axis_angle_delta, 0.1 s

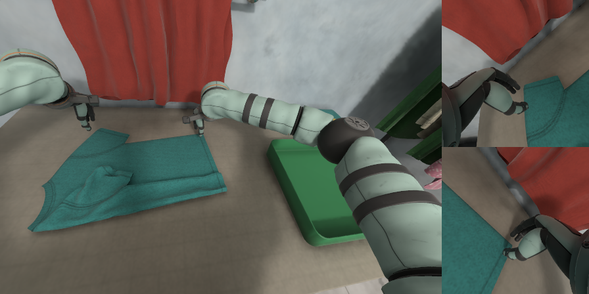R 741 -167 754, 0 0 -100, 100 0 0, 27, tips 13 20 105, 18 59 105, 3 59 105. L 771 149 806, 0 0 -100, -100 0 0, 30, tips 13 -18 104, 18 -60 105, 4 -61 105. Base. Head -21 24. Camera 282 -33 1160, 63 -32 -70, -32 -94 13

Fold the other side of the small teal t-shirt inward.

right position: 0.0 0.0 0.0; thumb: 0.0 0.0 0.0; index: 0.0 0.0 0.0
left position: 1.7 0.1 -1.1; rotation: 0.16 -0.99 0.03 0.3; gripper: 3.0; thumb: 0.0 0.0 0.0; index: 0.0 0.0 0.0
base: 0.0 0.0 0.0
